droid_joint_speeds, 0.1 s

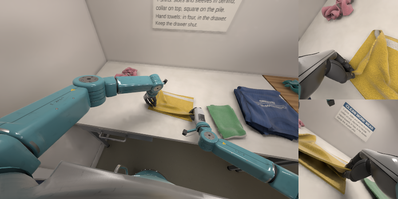R joints 32 44 -70 106 -38 -57 105, 516 -192 853, 59 9 -80, 81 -12 58, 0, tips 15 37 125, 21 47 125, 4 48 126. L joints 77 9 -95 63 65 -81 128, 541 58 849, -11 -39 -91, -34 -85 41, 0, tips 16 -35 124, 22 -49 125, 5 -48 126. Torso joints 344. Base. Head 10 50. Camera 131 13 1396, 63 11 -77, 18 -98 0

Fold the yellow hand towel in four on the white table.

[0.05, 0.04, 0.02, 0.09, 0.16, -0.02, -0.12, 1.00, 0.000, 0.000, 0.000, 0.000, 0.000, 0.000, 0.000, 0.000, 0.000, 0.04, 0.02, 0.02, 0.04, 0.02, -0.05, 0.00, 1.00, 0.000, 0.000, 0.000, 0.000, 0.000, 0.000, 0.000, 0.000, 0.000, 0.000, 0.000, 0.000, 0.00, 0.00, 0.00]
